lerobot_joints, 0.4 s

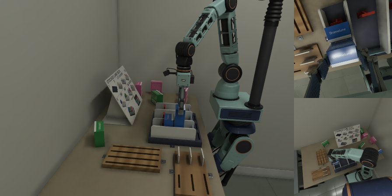R joints -3 10 42 124 -8 49 -130, 302 241 166, -1 0 -100, 0 -100 0, 70. Torso joints 392. Base. Camera 365 1211 570, 10 -93 -35, -99 -11 2
{"j1.pos": -2.6, "j2.pos": 9.7, "j3.pos": 41.8, "j4.pos": 124.4, "j5.pos": -8.3, "j6.pos": 48.8, "j7.pos": -130.3, "grip.pos": 51, "t1.pos": 392.0, "forward.pos": 0.0, "left.pos": 0.0, "turn_left.pos": 0.0}

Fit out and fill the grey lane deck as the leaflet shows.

{"j1.pos": -5.4, "j2.pos": 15.8, "j3.pos": 39.5, "j4.pos": 126.9, "j5.pos": -14.8, "j6.pos": 41.7, "j7.pos": -124.8, "grip.pos": 47, "t1.pos": 392.1, "forward.pos": 0.0, "left.pos": 0.0, "turn_left.pos": 0.0}
